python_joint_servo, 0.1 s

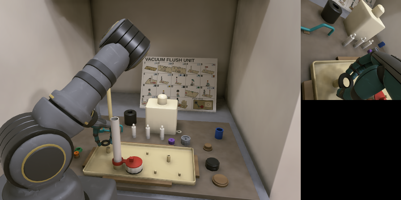R joints 41 53 62 128 -103 73 138, 432 19 75, 0 0 -100, 62 -78 0, 30, tips 13 17 105, 18 60 105, 3 59 106. Torso joints 573. Base. Camera -222 -237 541, 91 12 -40, 13 -99 0
arm.servo_j([0.722, 0.920, 1.089, 2.231, -1.795, 1.266, 2.404])
arm.gripper.move(0.030)
arm.move_thumb(0.013, 0.017, 0.105)
arm.move_index(0.018, 0.060, 0.105)
arm.move_middle(0.003, 0.059, 0.106)
torso.move(0.573)
base.move(0.000, 0.000, 0.000)

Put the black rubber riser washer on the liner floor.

arm.servo_j([0.698, 0.953, 1.035, 2.212, -1.845, 1.251, 2.425])
arm.gripper.move(0.016)
arm.move_thumb(0.013, 0.023, 0.104)
arm.move_index(0.018, 0.056, 0.105)
arm.move_middle(0.003, 0.057, 0.105)
